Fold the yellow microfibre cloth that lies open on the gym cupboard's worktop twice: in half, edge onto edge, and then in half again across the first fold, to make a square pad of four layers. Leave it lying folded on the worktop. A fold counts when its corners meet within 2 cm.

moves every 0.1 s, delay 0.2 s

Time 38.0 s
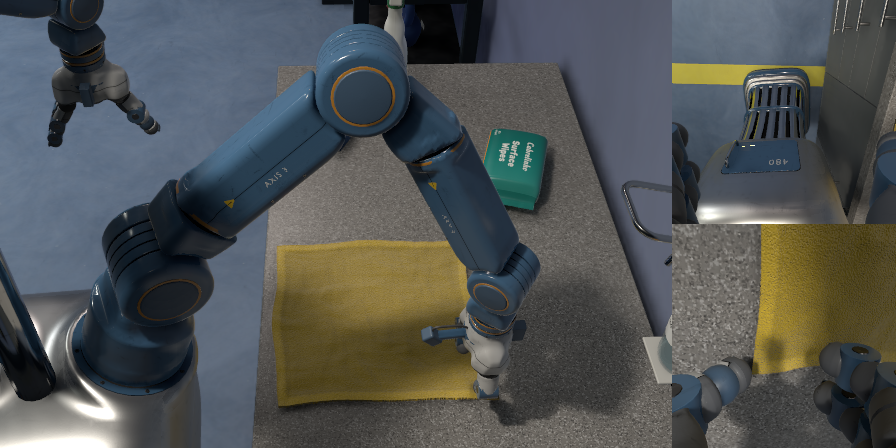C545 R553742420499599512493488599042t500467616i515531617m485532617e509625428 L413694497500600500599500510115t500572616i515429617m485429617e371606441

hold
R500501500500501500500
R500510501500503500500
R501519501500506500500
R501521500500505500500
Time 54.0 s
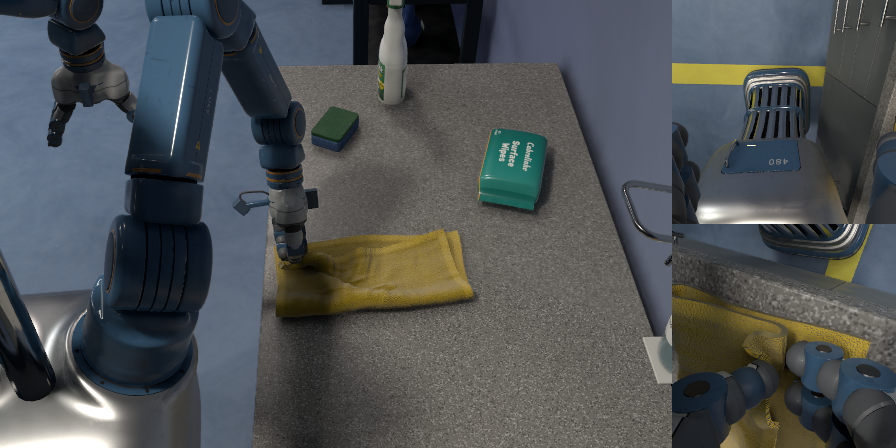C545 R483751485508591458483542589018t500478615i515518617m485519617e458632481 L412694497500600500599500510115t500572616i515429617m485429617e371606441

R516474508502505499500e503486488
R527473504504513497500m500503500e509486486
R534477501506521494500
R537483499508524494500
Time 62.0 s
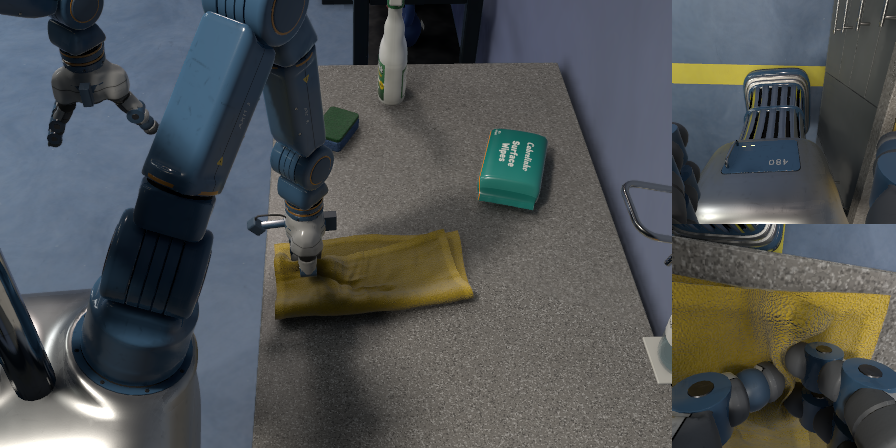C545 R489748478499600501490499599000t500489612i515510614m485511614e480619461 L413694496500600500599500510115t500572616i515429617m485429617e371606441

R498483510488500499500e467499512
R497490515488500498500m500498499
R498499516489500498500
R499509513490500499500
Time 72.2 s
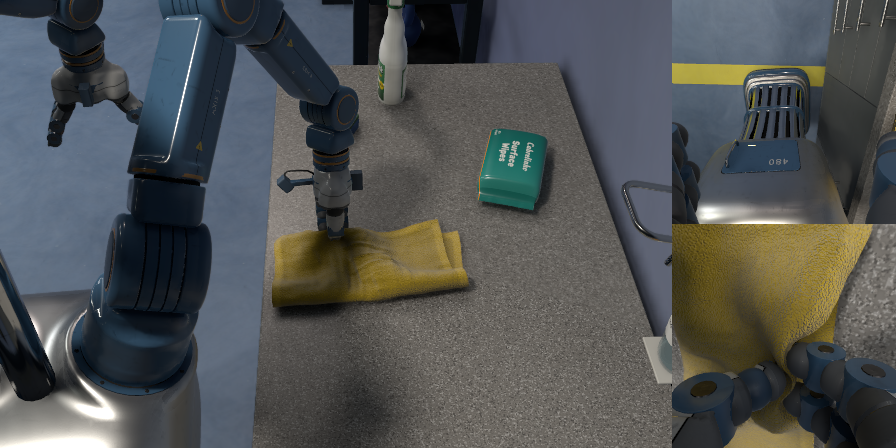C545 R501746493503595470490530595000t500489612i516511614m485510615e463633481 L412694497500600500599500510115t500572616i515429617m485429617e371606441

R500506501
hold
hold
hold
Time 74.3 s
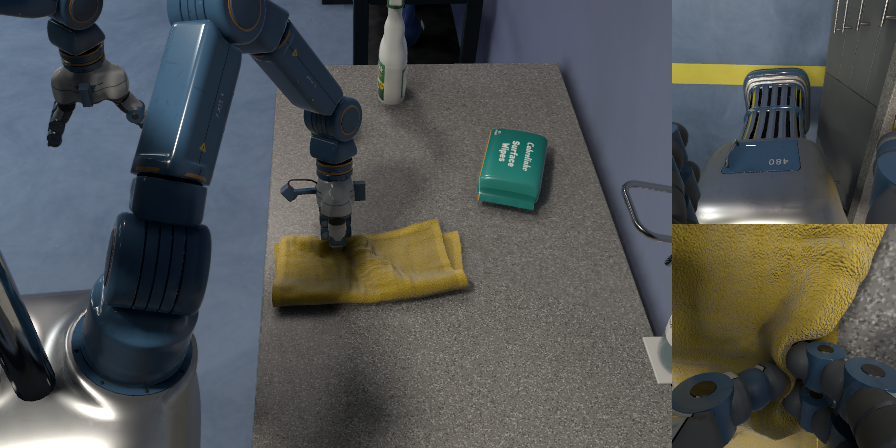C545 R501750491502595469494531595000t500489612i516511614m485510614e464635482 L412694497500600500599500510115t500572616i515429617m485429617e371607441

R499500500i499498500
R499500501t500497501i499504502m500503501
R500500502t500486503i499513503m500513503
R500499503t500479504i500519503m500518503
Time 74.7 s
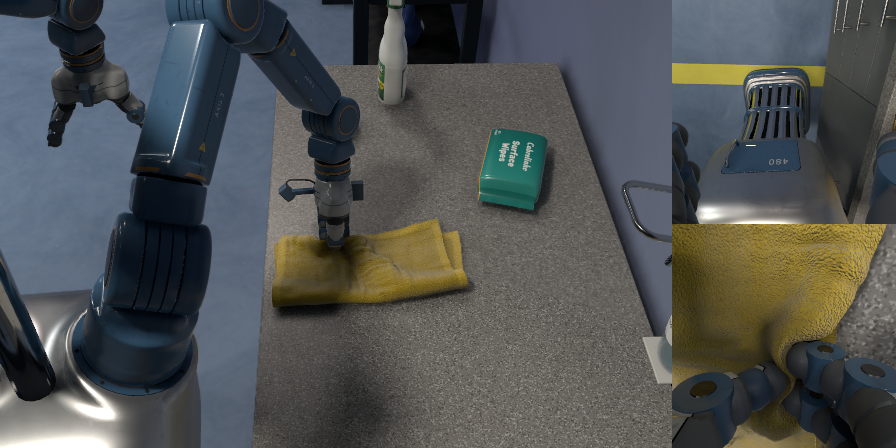C545 R501751492502595469494531595000t500489612i516511614m484510615e464635482 L412694497500600500599500510115t500572616i515429617m485429617e371607441

R500494506t500480503i500518502m500519502
R501487509t500487501
R505479510501505498500
R510474508502511496500
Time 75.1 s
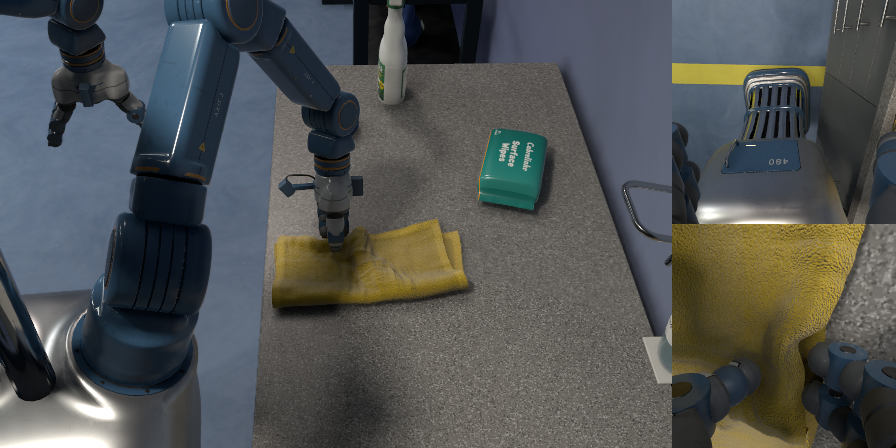C545 R501748495502595469494531595035t500470616i515528617m484527617e463634482 L412694497500600500599500510115t500572616i515429617m485429617e371607441

R516475506504518495500e498489492
R521478502506524493500e501491493
R523483500506526493500e503493494
R524487500507527494500e506496496
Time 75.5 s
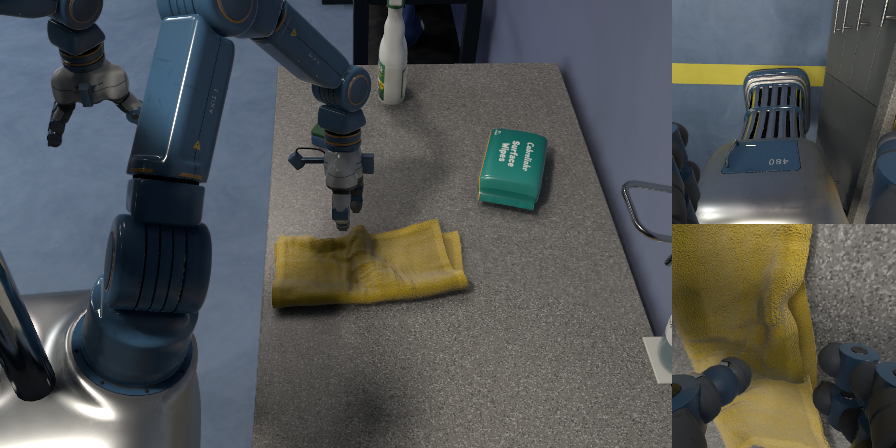C545 R508737497502597474521524595042t500467616i515531617m484531617e463630478 L412694497500600500599500510115t500572616i515429617m485429617e371606441

R525491499507527494500
R524493498506527494500
R524495498506527495500
R525497498506527496500
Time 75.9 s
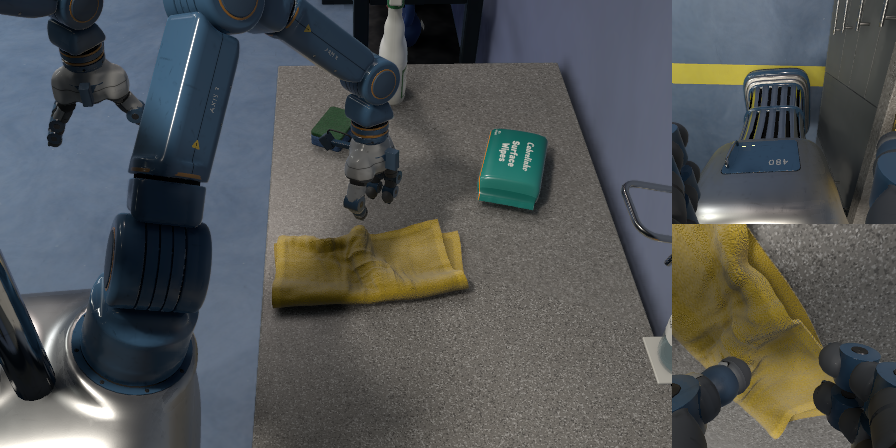C545 R517733497502598482556513582042t500467616i515531617m484531617e465629477 L412694497500600500599500510115t500572616i515429617m485429617e371606441

R526499498507527496500
R526502498507527497500
R526504498506526498500
R526507498506525498500
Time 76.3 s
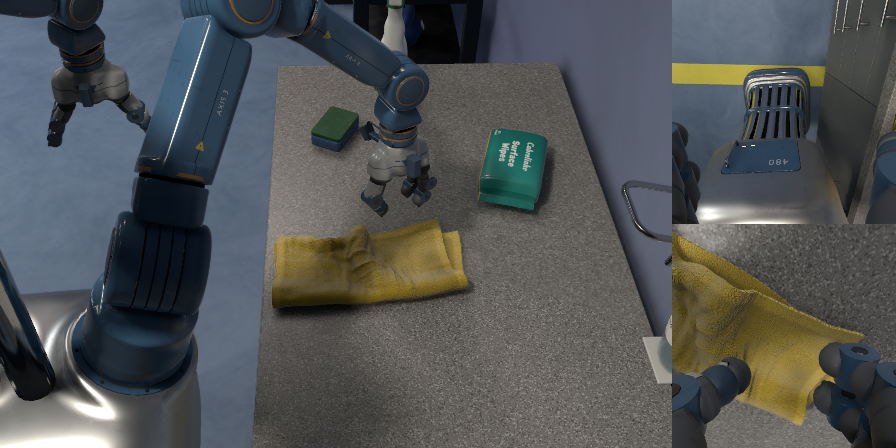C545 R530732496503600492588501547042t500467616i515531617m484531617e472631477 L412694497500600500599500510115t500572616i515429617m485429617e371606441

R525510498506523498500
R522512498505519499500e514516505
R519514499503511500500e513517505
R515515500
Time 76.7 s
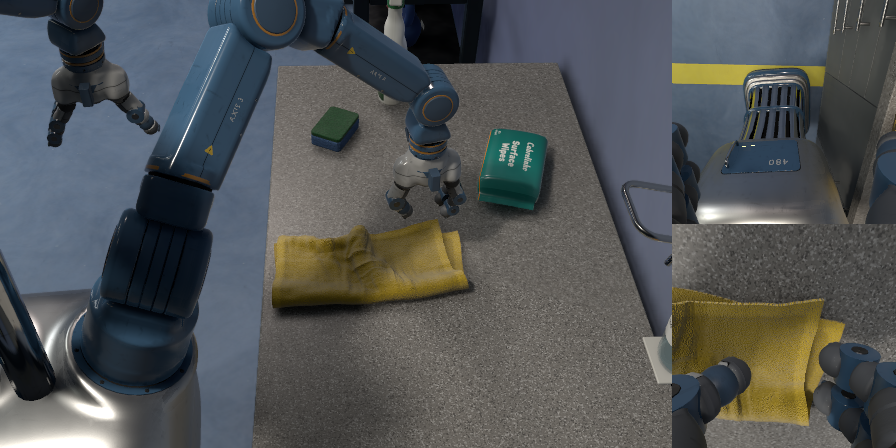C545 R541737496503600499599497514042t500467616i515531617m484531617e479637478 L412694497500600500599500510115t500572616i515429617m485429617e371606441

R508510500
R502503500500500500500
R500499500
hold
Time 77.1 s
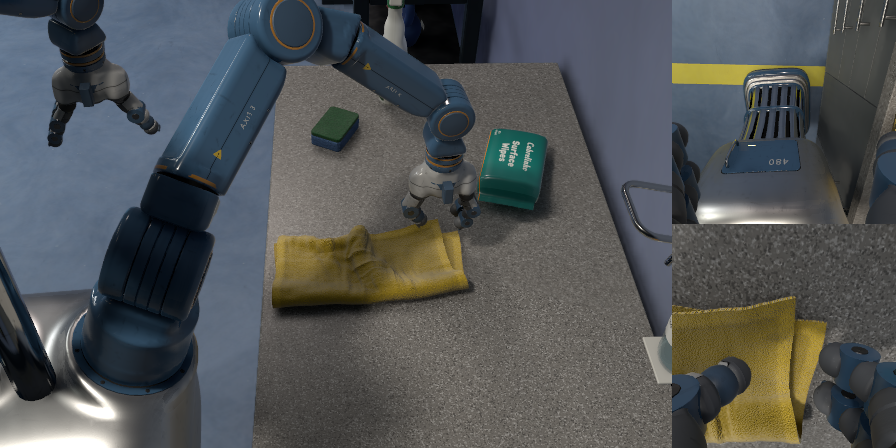C545 R545741496503600500599497511042t500467616i515531617m484531617e483641479 L413694497500600500599500510115t500572616i515429617m485429617e371606441

hold
hold
R500510502
R500520505
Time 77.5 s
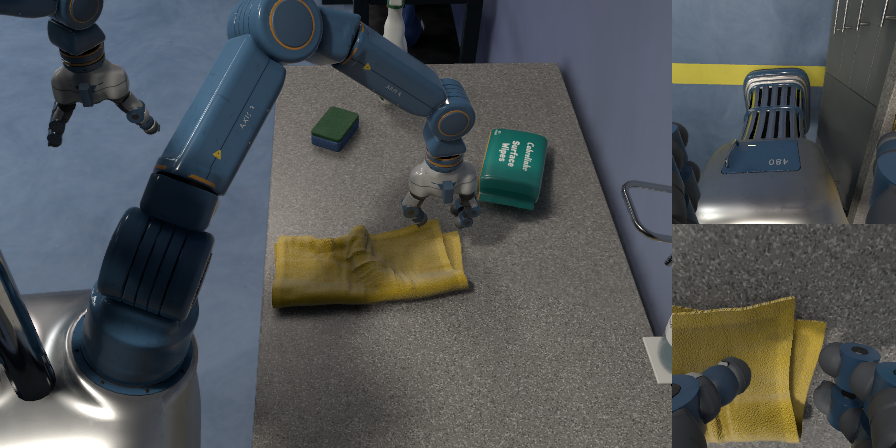C545 R545741496503600500599497510042t500467616i515531617m484531617e483642479 L413694497500600500599500510115t500572616i515429617m485429617e371606441

R500522505
R500518503
R500513501
R500510499
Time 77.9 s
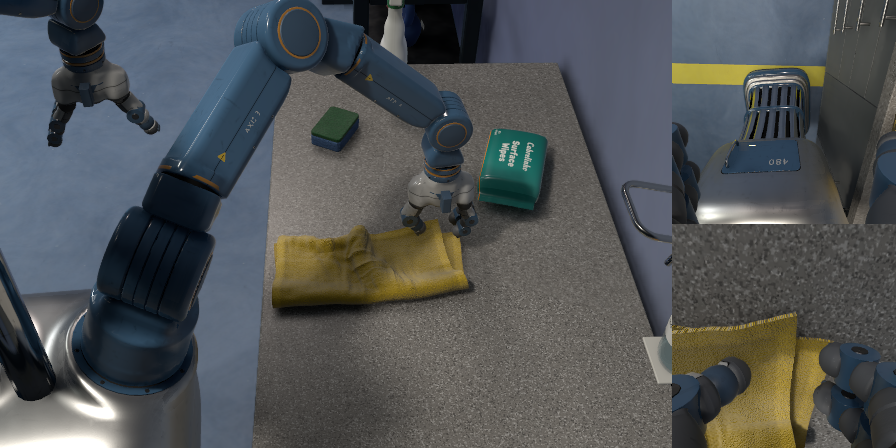C545 R545749498503600500599497510042t500467616i515531617m484531617e484646481 L413694497500600500599500510115t500572616i515429617m485429617e371606441

R500505499
hold
hold
hold
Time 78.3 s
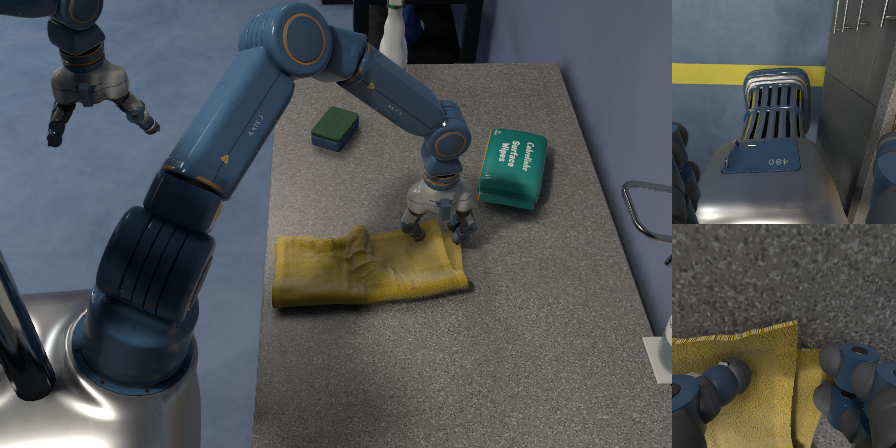C545 R545752498503600500599497510042t500467616i515531617m484531617e485649482 L412694497500600500599500510115t500572616i515429617m485429617e371606441

R498500500t500503500i500497500m500497500
R496500500t500508500i500492500m500491500
R495500499t500511500i500489500m500488500
R495500499t500511500i500488500m500488500
R496501500t500512500i500488500m500488500
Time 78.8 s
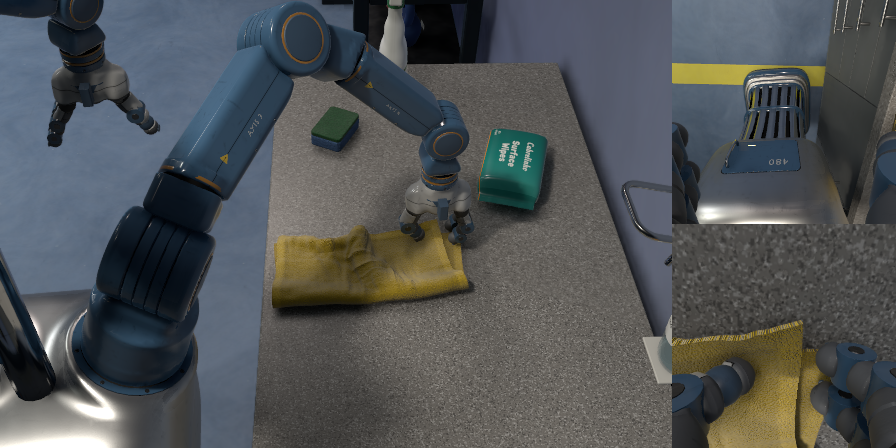C545 R544752498503600500599497510034t500471616i515528617m484528617e485649482 L412694497500600500599500510115t500572616i515429617m485429617e371606441

R496501499t500502499i500498499m500497499
R495501499t500507497i500494497m500494497
R495500499t500510494i500491495m500490495
R496500500t500510495
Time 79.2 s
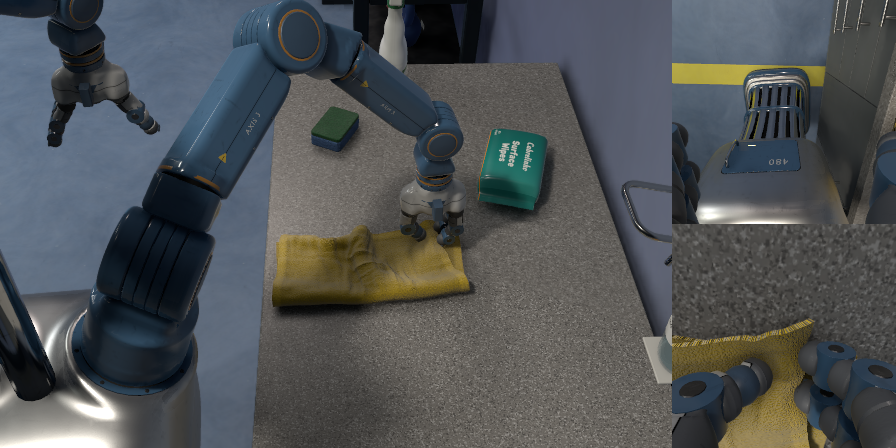C545 R542752497503600500599497510015t500481615i515518617m484518617e484648482 L412694497500600500599500510115t500572616i515429617m485429617e371606441

R497500500t500507497
R497500499
R497500499m500498499
Ri500498500
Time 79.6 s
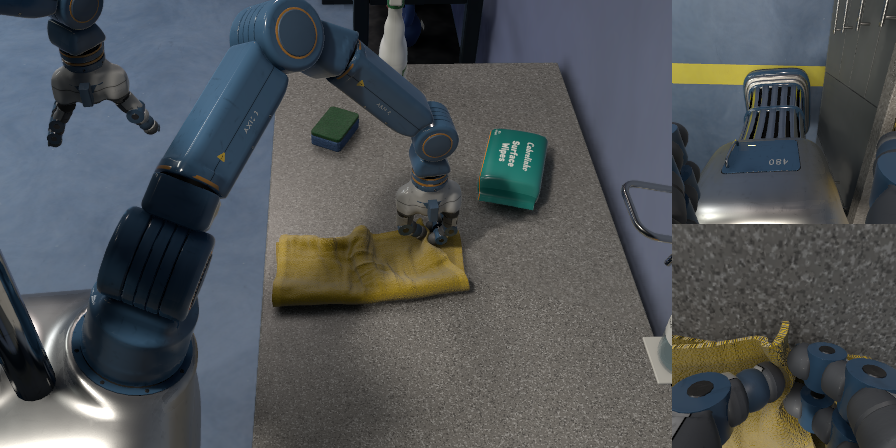C545 R540752497503600500599497510000t500489611i515511614m484511614e483647482 L412694497500600500599500510115t500572616i515429617m485429617e371606441

hold
Rm500497499
Ri500497499
R500499500t500503499
R502494499500501501500
R503489498500502502500
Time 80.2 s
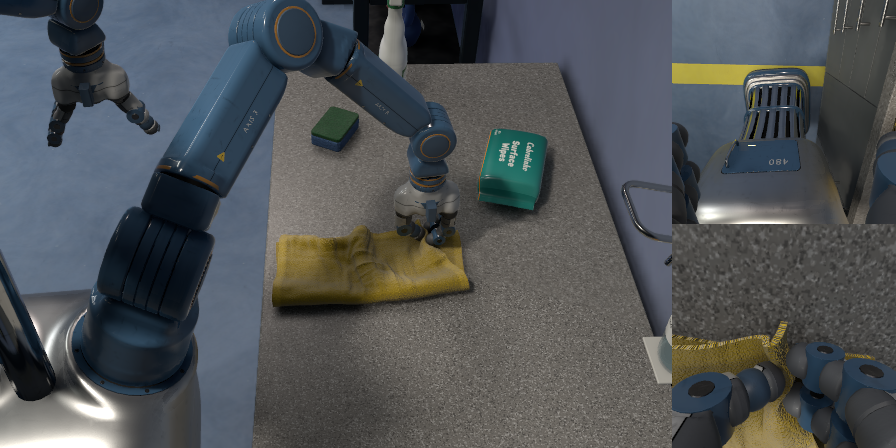C545 R540752497503600500599497510000t500489612i515510614m485510615e482646482 L412694497500600500599500510115t500572616i515429617m485429617e371606441

R505487496500503503500m500496498
R507487495500504504500t500504498i500497498
R510490493500505505500
R511495492500504506500
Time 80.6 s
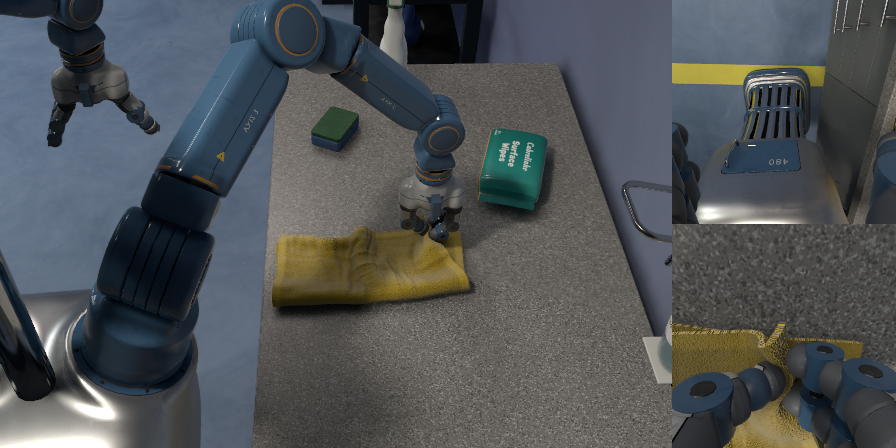C545 R542747496499600500600501506000t500489612i515511615m485510615e484645480 L412694497500600500599500510115t500572616i515429617m485429617e371606441

R510502491500503505500
R508509493500503503500
R504511496
R501510498e502510504
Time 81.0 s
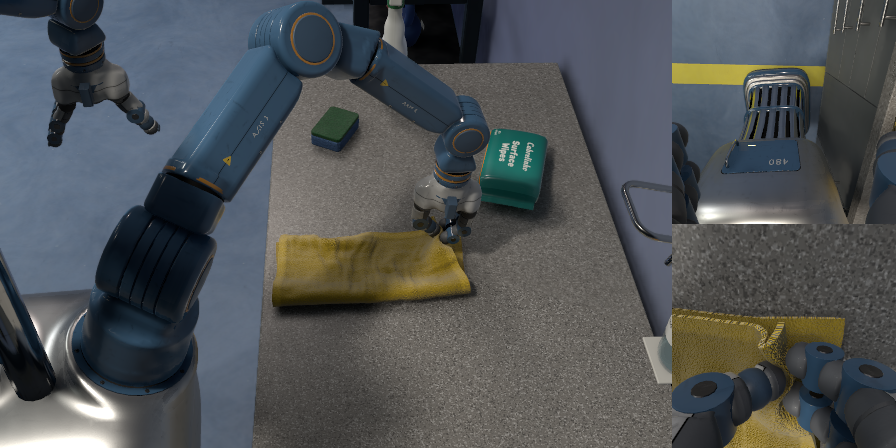C545 R546748493492600500600508500000t500489612i515510614m485510615e490648479 L413694497500600500599500510115t500572616i515429617m485429617e371606441

R500505499500500500500e500506503
R500501500
hold
hold
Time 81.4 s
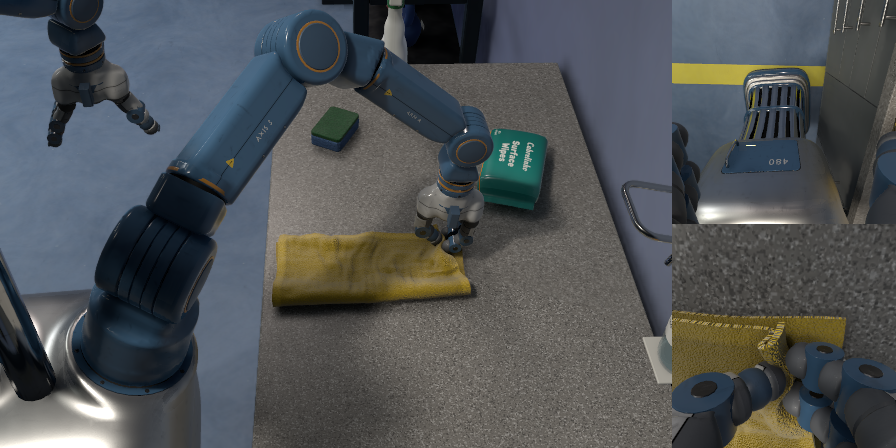C545 R547751492491600500600509500000t500489612i515510614m485510615e491650479 L412694497500600500599500510115t500572616i515429617m485429617e371607441

R498500501500499502500
R496500502500499503500
R495500501500499504500
R495500501499498504500
R496500502499498504500
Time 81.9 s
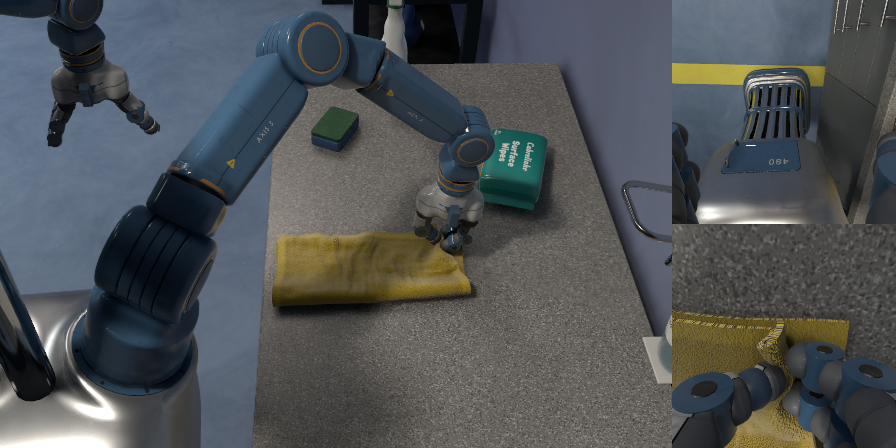C545 R546751493488599500599512501000t500489612i515510614m485510615e491651479 L412694497500600500599500510115t500572616i515429617m485429617e371607441

R497500502500499503500
hold
R499499500500500501500
hold
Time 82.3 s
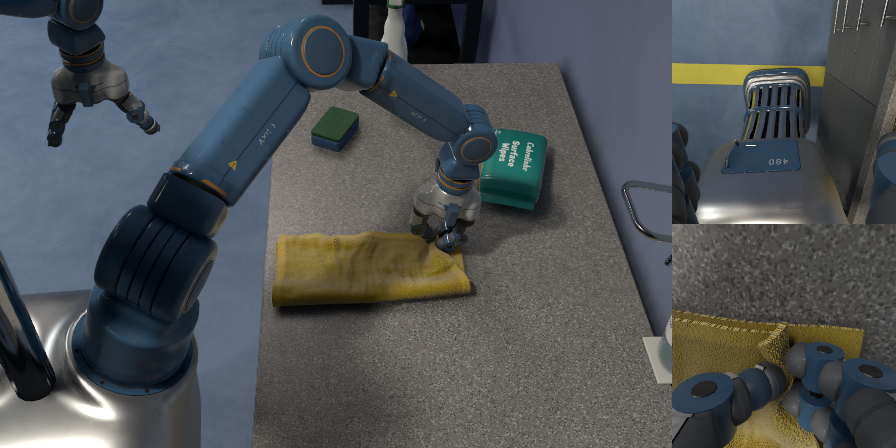C545 R544751494483599499599517503000t500489613i515510614m485510615e492652479 L412694497500600500599500510115t500572616i515429617m485429617e371607441

hold
R501500500i500497499
R502499500t500498500i500503501m500502500
R503499500t500486503i500513503m500513502
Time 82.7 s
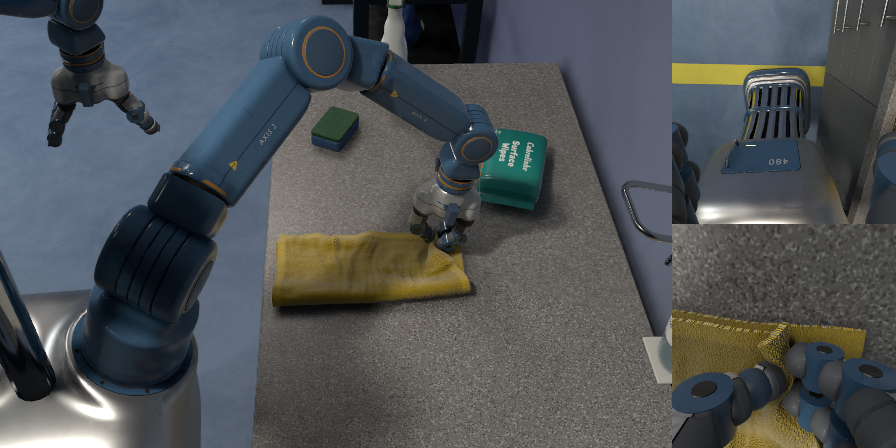C545 R544751494482598499598518503000t500489613i515510614m485510615e492652479 L412694497500600500599500510115t500572616i515429617m485429617e371607441

R504499499t500479503i500518502m500518502
R506496500t500480503i500519502m500519502
R509492500
R513487498501499499500
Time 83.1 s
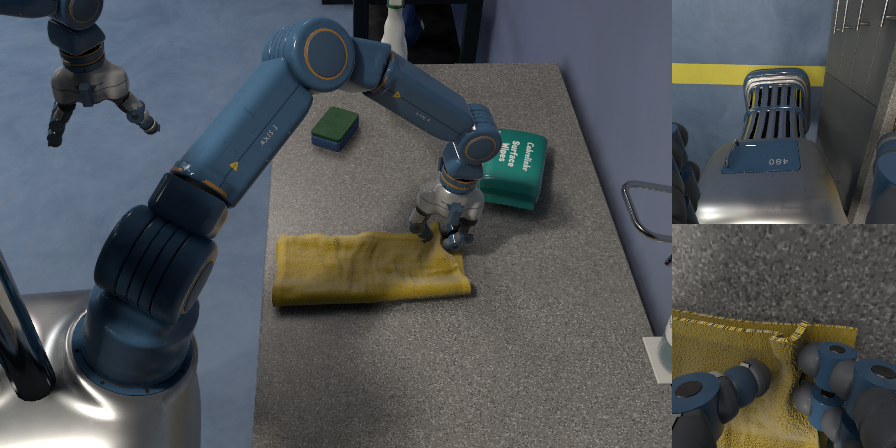C545 R546750494482598499598518503027t500474616i515523617m485523617e493653479 L412694497500600500599500510115t500572616i515429617m485429617e371607441

R514483494501497498500
R512484488500496498500
R508488484500496499500
R505493483500497499500
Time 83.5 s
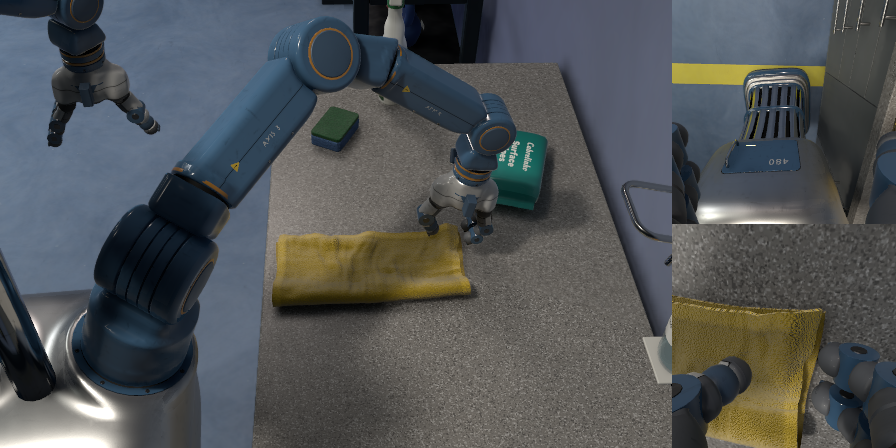C545 R551744492484599499599516506041t500467616i515531617m485530617e495651477 L413694497500600500599500510115t500572616i515429617m485429617e371607441

R503497485500498499500
R501499491
hold
hold
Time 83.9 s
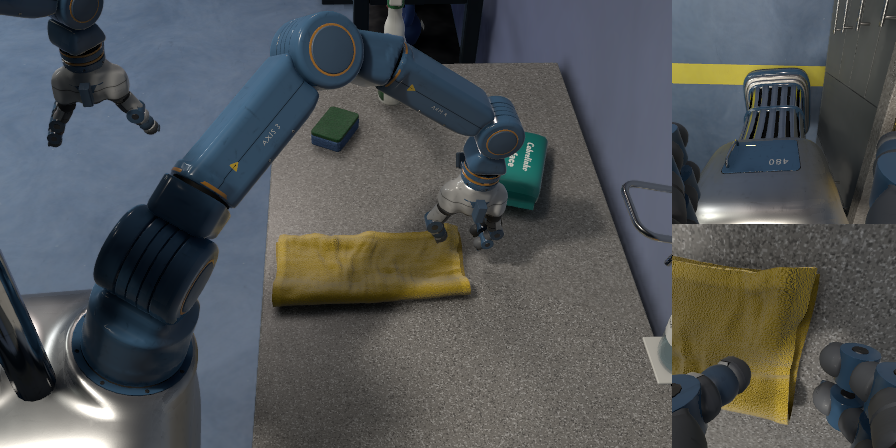C545 R553742485486599498598514510042t500467616i515532617m484531617e496647474 L412694497500600500599500510115t500572616i515429617m485429617e371607441

hold
R491496499501492499500
R482493498502484499500
R476492498503477498500e484477497
R473492498504471498500e483474494
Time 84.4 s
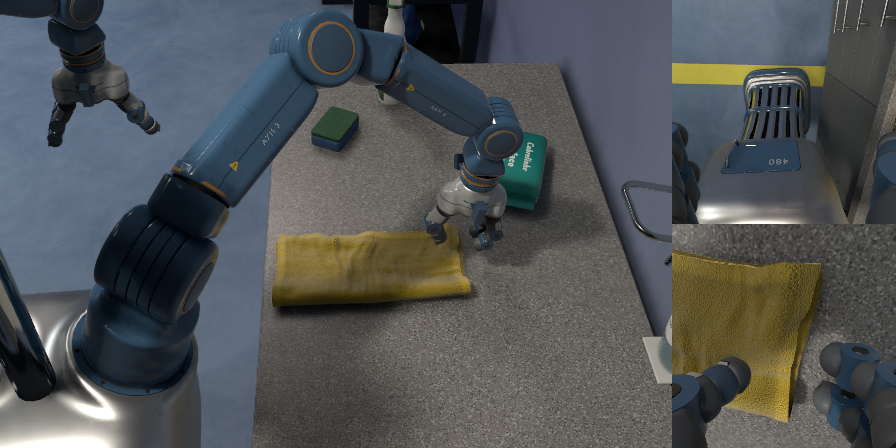C545 R552741485486599498598514515042t500467616i515532617m485531617e495645474 L413694497500600500599500510115t500572616i515429617m485429617e371607441

R472493497504467498500e485472489
R472495497504465497500e487474487
R473495497503464497500
R474496498502464497500
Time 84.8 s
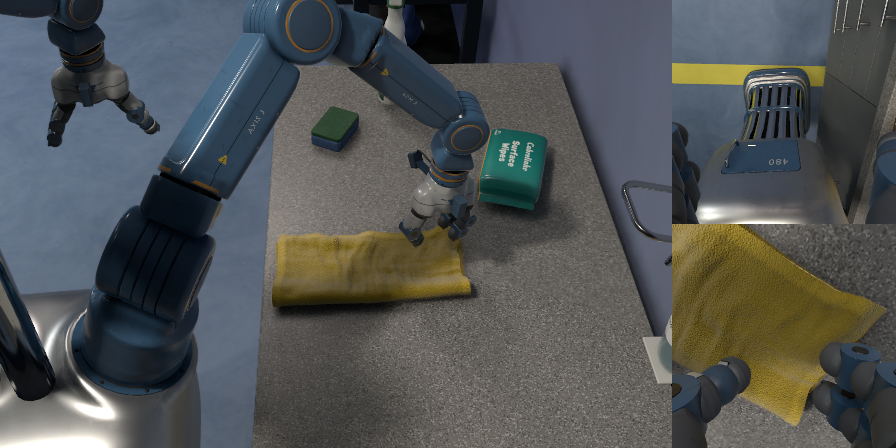C545 R538738484491600499579508561042t500467616i515532617m485531617e487631469 L412694497500600500599500510115t500572616i515429617m485429617e371606441

R475497498502464497500
R476498498502464498500
R476498498501465498500
R476499497501465497500
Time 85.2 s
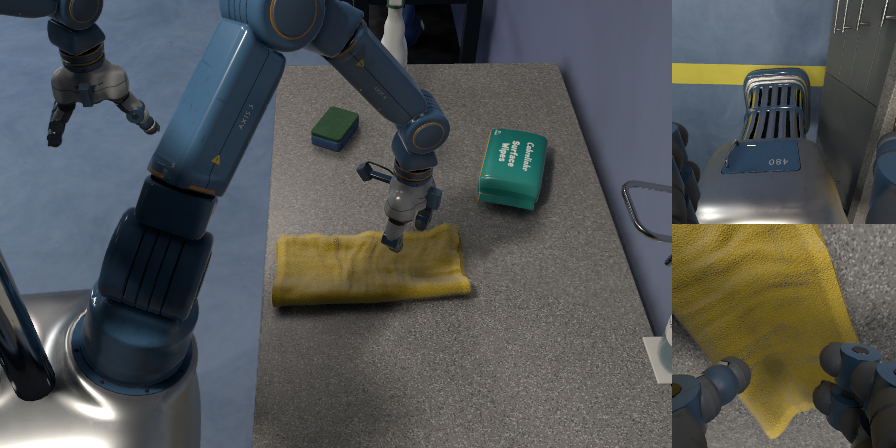C545 R527736483496600500535502594042t500467616i515532617m485531617e483622462 L412694497500600500599500510115t500572616i515429617m485429617e371606441

R476499498501464497500
R476499498500464497500
R477500498499464497500
R476501498499464497500
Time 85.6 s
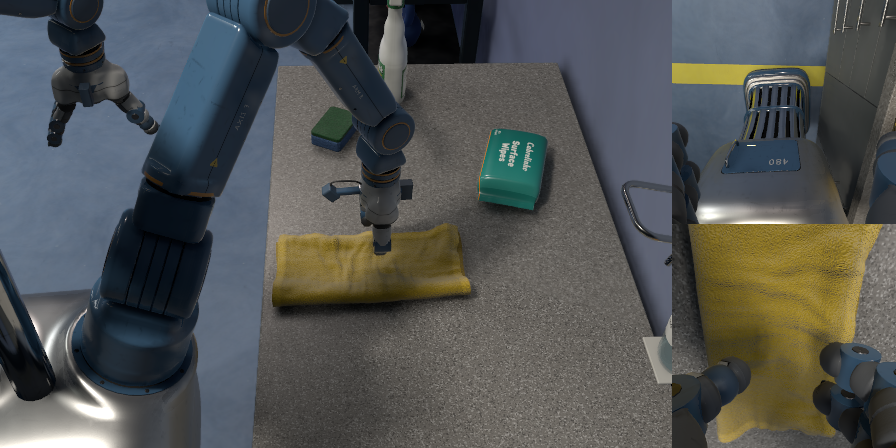C545 R517736482500600500486500599042t500467616i515532617m485531617e481618457 L412694497500600500599500510115t500572616i515429617m485429617e371606441

R476501498499465497500
R475501497498465497500
R474502497498464497500e485495502
R474503498498465496500e483496504
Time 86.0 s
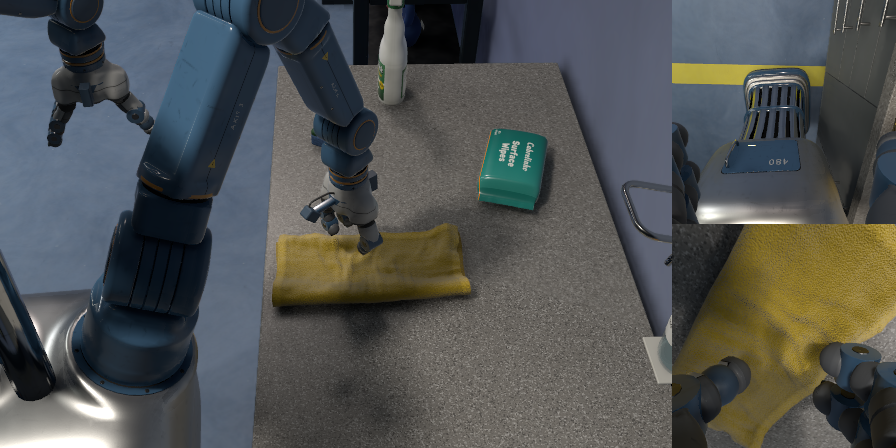C545 R505736481506600501431504572042t500467616i515532617m485531617e477613454 L412694497500600500599500510115t500572616i515429617m485429617e371606441

R473504498497466496500e483497505
R473504497497468497500e481498507
R474505497497472498500e480500509
R475506498497476498500e480501511
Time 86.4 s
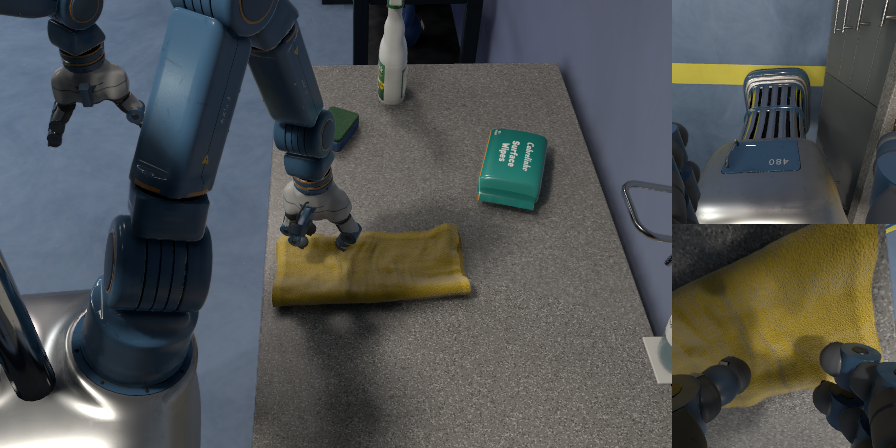C545 R493738480511599501404510525042t500467616i515532617m485531617e469612456 L412694497500600500599500510115t500572616i515429617m485429617e371606441

R478507498498482498500e481503511
R482507498499489499500
R490504498499495500500
hold
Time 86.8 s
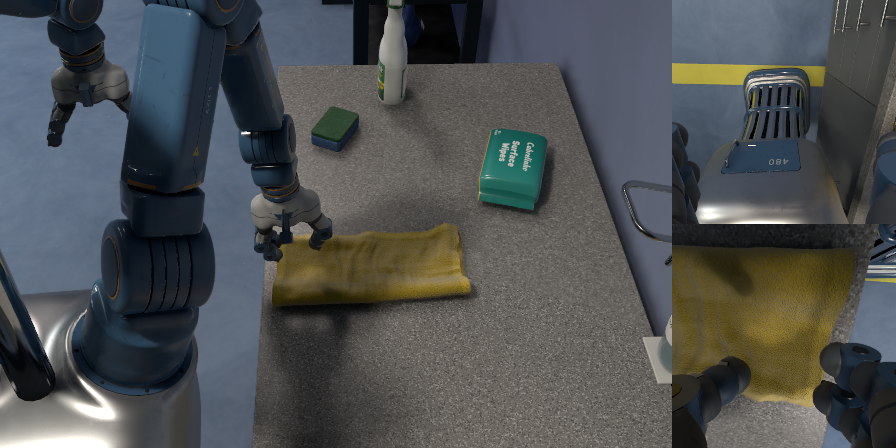C545 R484740479513599502401514494042t500467616i515532617m484531617e462613460 L412694497500600500599500510115t500572616i515429617m485429617e371606441

R500500499
hold
R500501500
R499511500500501500500
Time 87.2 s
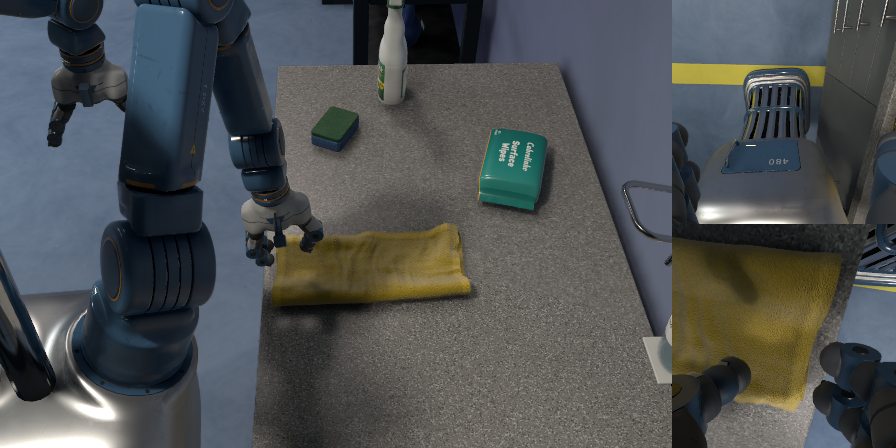C545 R481741478513599501402514489042t500467616i515532617m485531617e460613461 L413694497500600500599500510115t500572616i515429617m485429617e371607441

R498521500500502500500
R498523500
R499519500
R500514499
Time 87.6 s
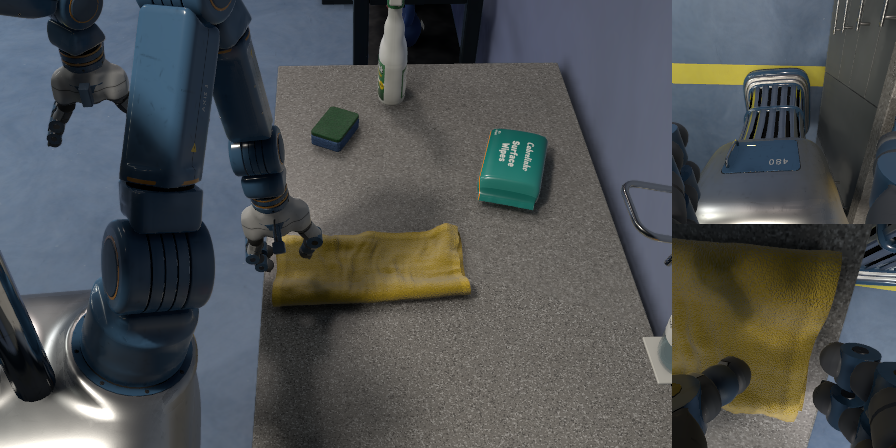C545 R480748478514599501401514491042t500467616i515532617m484531617e460619469 L412694497500600500599500510115t500572616i515429617m485429617e371607441

R500510499
R500505500
hold
Rm500502501
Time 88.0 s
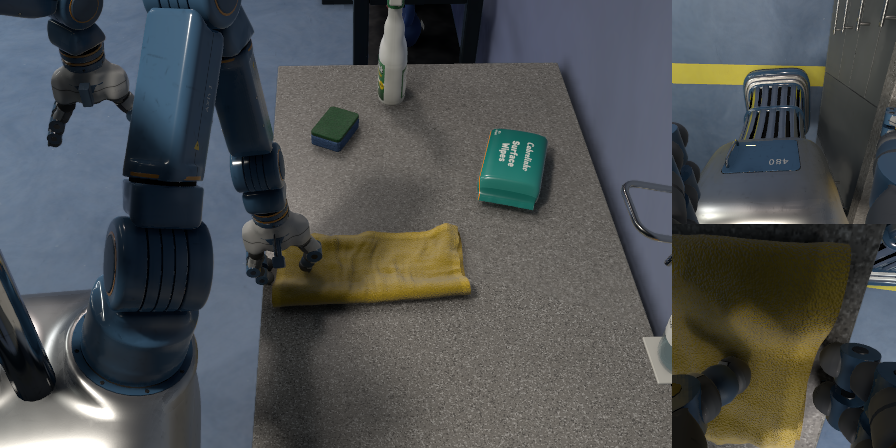C545 R480753478513599501401513491042t500467616i515531617m485531617e460623473 L412694496500600500599500510115t500572616i515429617m485429617e371607441

hold
R501502500t500503500i500499501m500499501
R503503500t500509500i500493501m500493501
R505504501500500499500t500513500i500490501m500489501
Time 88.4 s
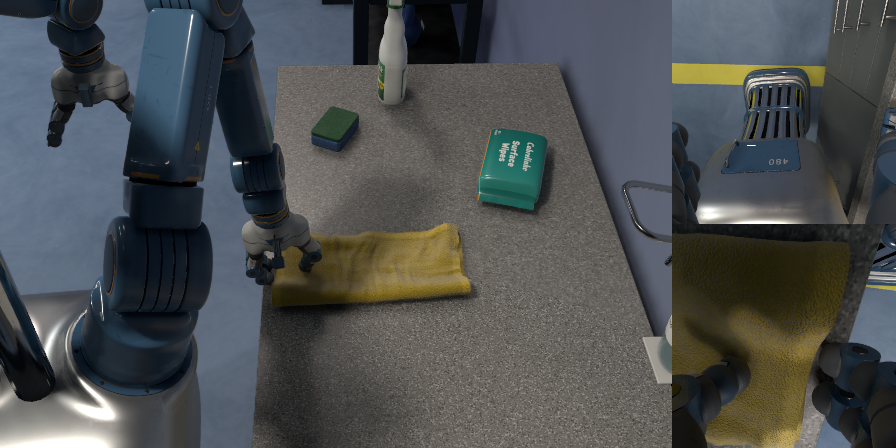C545 R480753478513599501401513491041t500467616i515531617m485530617e460623473 L412694496500600500599500510115t500572616i515429617m485429617e371607441

R506504501t500513499i500489500m500489500
R507504500t500512499i500488500m500488500
R507504500t500506499i500492500m500495500
R506504500t500505500i500496500m500496500
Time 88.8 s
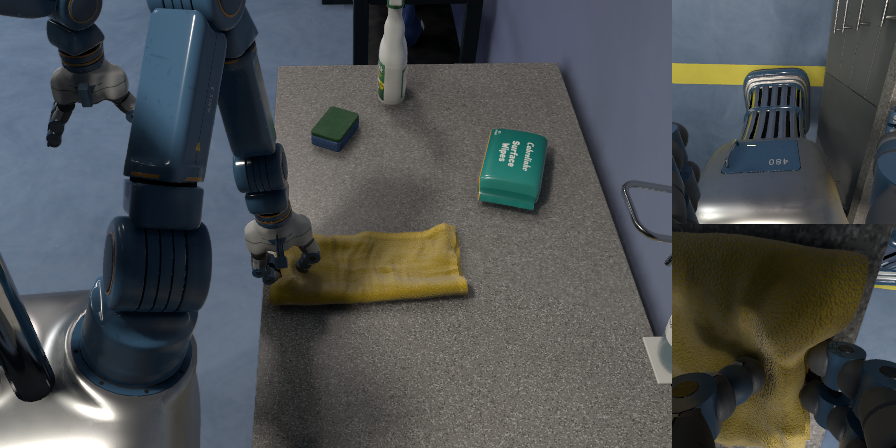C545 R482753478513599501401513491019t500479616i515520617m485520617e462624473 L412694496500600500599500510115t500572616i515429617m485429617e371607441

R505504500t500501500i500499500m500499500
R505504500t500503499i500498499m500497499
R506504500t500506496i500494497m500494497
R506504500t500508495i500492496m500492496
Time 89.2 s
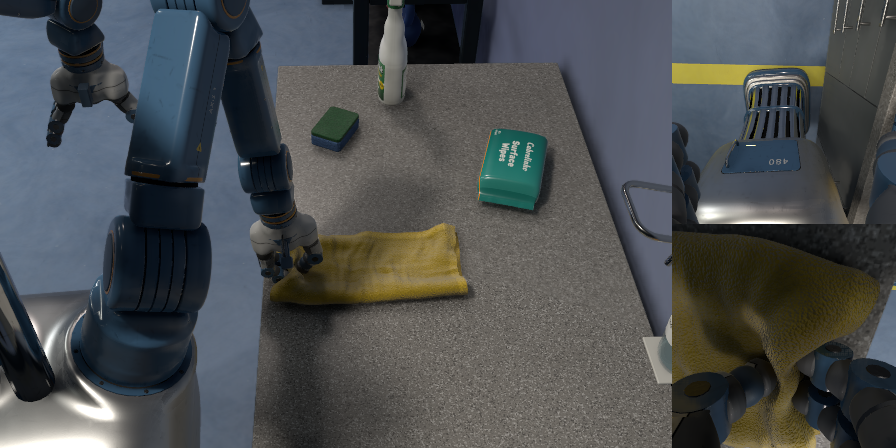C545 R484754479514599501401514491010t500484615i515516617m485516617e462624473 L412694496500600500599500510115t500572616i515429617m485429617e371607441

R505504500
R504503500
Rt500504498
hold
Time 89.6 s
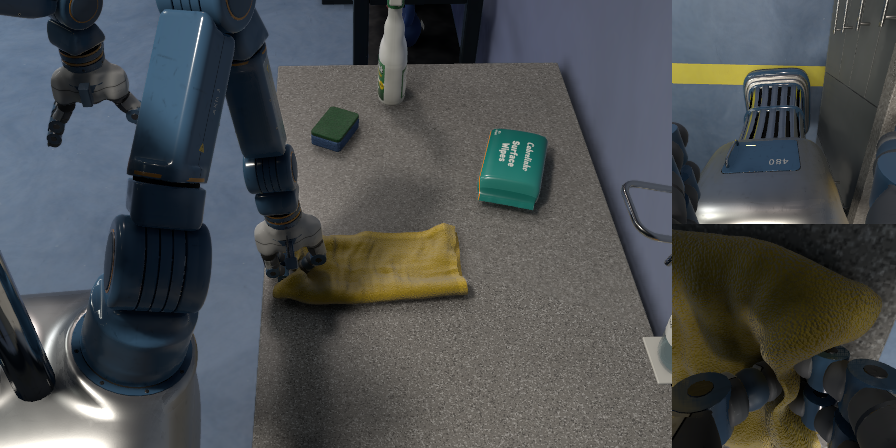C545 R485754479514599501401514491003t500488612i515514616m485513615e464624473 L412694496500600500599500510115t500572616i515429617m485429617e371607441

hold
R503496500
R505489500
R507481499
R509475499500500502500
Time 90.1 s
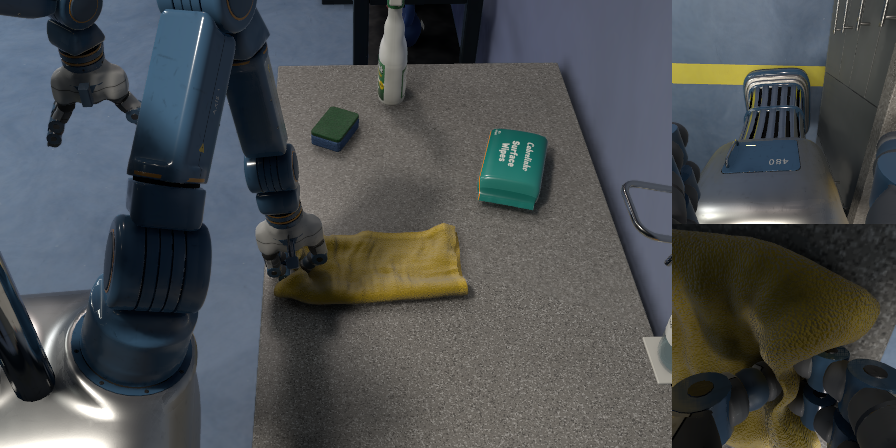C545 R486753479514599501401514491003t500488613i515514616m485512615e464624472 L412694497500600500599500510115t500572616i515429617m485429617e371607441

R513471500500501505500
R518470501500501508500
R521471501499501509500
R522474501499501510500
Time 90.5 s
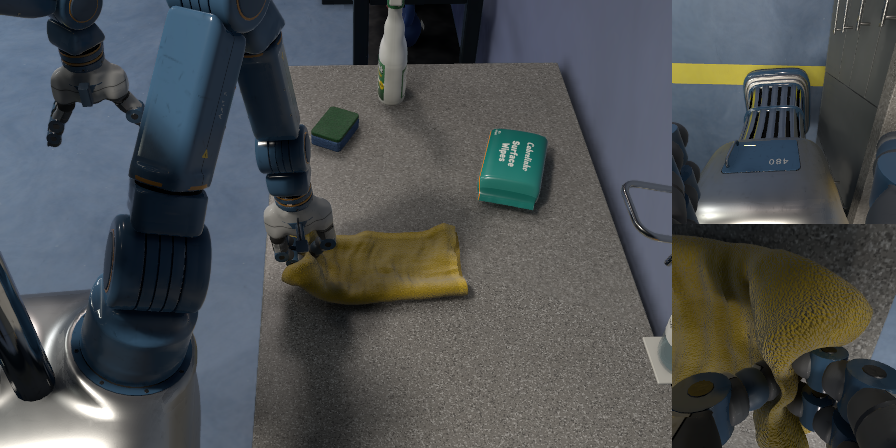C545 R491741479509600501401509492002t500488613i515513615m485512615e477613454 L412694497500600500599500510115t500572616i515429617m485429617e371607441

R519480501500500509500
R516486501500500507500
R510493500500500504500
R503498500500500502500
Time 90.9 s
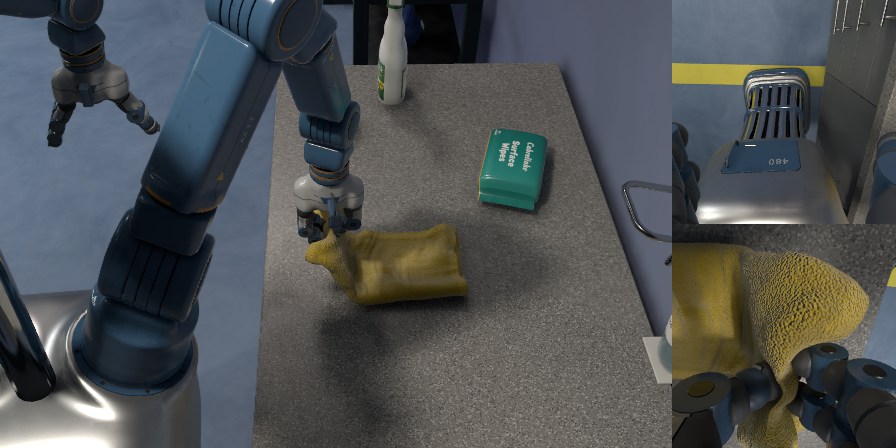C545 R499732479496600500400496493002t500488613i515513616m485512615e485612443 L412694496500600500599500510115t500572616i515429617m485429617e371607441

hold
hold
hold
hold
